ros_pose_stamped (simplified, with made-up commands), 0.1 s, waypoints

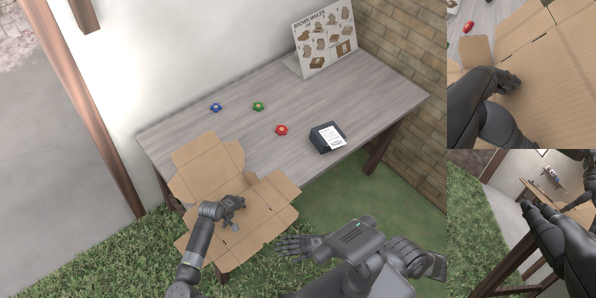R 282 -73 707, 19 45 -87, 34 80 49, 29, tips 56 104 74, 27 143 96, 4 153 102, -17 144 98, -40 123 85. L 526 76 795, 2 -2 -100, -32 95 -3, 96, tips 15 13 123, 21 -106 124, 4 -107 125, -13 -107 122, -28 -104 102. Base. Camera -30 385 2153, 52 -26 -81, -48 -87 -3
right_pose: {position: {x: 0.2824, y: -0.0727, z: 0.7075}, orientation: {x: 0.193, y: 0.948, z: 0.249, w: 0.051}}
right_gripper: {position: 0.0295}
right_thumb: {thumb_x: 0.0559, thumb_y: 0.1037, thumb_z: 0.0742}
right_index: {index_x: 0.0269, index_y: 0.1435, index_z: 0.0963}
right_middle: {middle_x: 0.0045, middle_y: 0.1530, middle_z: 0.1017}
right_ring: {ring_x: -0.0174, ring_y: 0.1443, ring_z: 0.0979}
right_little: {little_x: -0.0398, little_y: 0.1229, little_z: 0.0849}
left_pose: {position: {x: 0.5257, y: 0.0756, z: 0.7948}, orientation: {x: -0.160, y: 0.987, z: -0.012, w: 0.006}}
left_gripper: {position: 0.0960}
left_thumb: {thumb_x: 0.0147, thumb_y: 0.0130, thumb_z: 0.1227}
left_index: {index_x: 0.0208, index_y: -0.1062, index_z: 0.1238}
left_middle: {middle_x: 0.0041, middle_y: -0.1066, middle_z: 0.1246}
left_ring: {ring_x: -0.0126, ring_y: -0.1065, ring_z: 0.1218}
left_little: {little_x: -0.0279, little_y: -0.1042, little_z: 0.1019}
base: {forward: 0.0000, left: 0.0000, turn_left: 0.000}

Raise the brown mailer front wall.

right_pose: {position: {x: 0.2974, y: -0.0567, z: 0.6968}, orientation: {x: 0.189, y: 0.952, z: 0.237, w: 0.047}}
right_gripper: {position: 0.0302}
right_thumb: {thumb_x: 0.0564, thumb_y: 0.1033, thumb_z: 0.0747}
right_index: {index_x: 0.0271, index_y: 0.1433, index_z: 0.0962}
right_middle: {middle_x: 0.0049, middle_y: 0.1531, middle_z: 0.1015}
right_ring: {ring_x: -0.0174, ring_y: 0.1451, ring_z: 0.0970}
right_little: {little_x: -0.0397, little_y: 0.1222, little_z: 0.0855}
left_pose: {position: {x: 0.5242, y: 0.0769, z: 0.7876}, orientation: {x: -0.160, y: 0.987, z: 0.000, w: 0.000}}
left_gripper: {position: 0.0957}
left_thumb: {thumb_x: 0.0147, thumb_y: 0.0127, thumb_z: 0.1232}
left_index: {index_x: 0.0208, index_y: -0.1060, index_z: 0.1239}
left_middle: {middle_x: 0.0041, middle_y: -0.1063, middle_z: 0.1255}
left_ring: {ring_x: -0.0124, ring_y: -0.1071, ring_z: 0.1220}
left_little: {little_x: -0.0288, little_y: -0.1052, little_z: 0.1019}
base: {forward: 0.0005, left: -0.0002, turn_left: 0.000}
